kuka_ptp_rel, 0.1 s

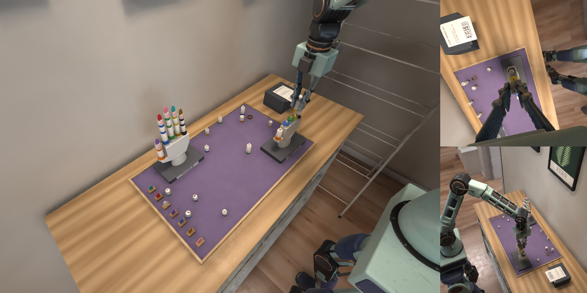R joints -4 24 -34 107 17 54 55, 451 -183 213, 1 1 -100, -100 5 0, 16. Torso joints 441. Base. Camera 219 416 658, 47 -47 -75, -71 -71 0

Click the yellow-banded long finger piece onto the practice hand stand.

PTP_REL {A1 0.11, A2 -0.07, A3 -0.02, A4 0.17, A5 0.05, A6 -0.13, A7 -0.20}
GRIP(0.2)
